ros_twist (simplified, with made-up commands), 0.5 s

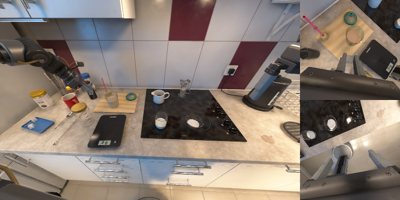R 409 -287 350, 0 0 -100, 0 -100 0, 110. L 567 472 171, 31 -37 -87, -77 -64 0, 21. Base. Head 11 39. Camera 134 17 514, 76 15 -63, 19 -98 0

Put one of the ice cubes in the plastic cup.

right_twist: {linear: {x: 0.000, y: 0.000, z: 0.000}, angular: {x: 0.00, y: 0.00, z: 0.00}}
right_gripper: {position: 0.110}
left_twist: {linear: {x: 0.110, y: -0.152, z: -0.065}, angular: {x: 0.08, y: 0.07, z: 0.00}}
left_gripper: {position: 0.015}
cmd_vel: {linear: {x: 0.000, y: 0.000}, angular: {z: 0.000}}
head: {pan: 0.00, tilt: 0.00}
